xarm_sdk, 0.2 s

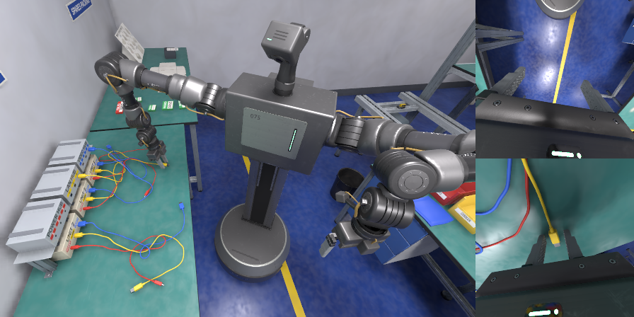R 109 -543 15, -5 22 -97, -98 -22 0, 36. L 401 292 312, 0 0 -100, -49 87 0, 110. Camera 735 77 883, -67 -22 -71, -35 93 5
right.set_servo_cartesian([109.3, -542.6, 15.0, 179.8, 12.9, -77.4])
right.set_gripper_position(276)
left.set_servo_cartesian([401.0, 291.9, 312.0, 180.0, 0.2, -150.8])
left.set_gripper_position(850)

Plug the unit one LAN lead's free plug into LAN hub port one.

right.set_servo_cartesian([109.5, -542.2, 15.2, 179.8, 12.9, -77.4])
right.set_gripper_position(0)
left.set_servo_cartesian([401.0, 292.4, 311.9, 180.0, 0.2, -150.9])
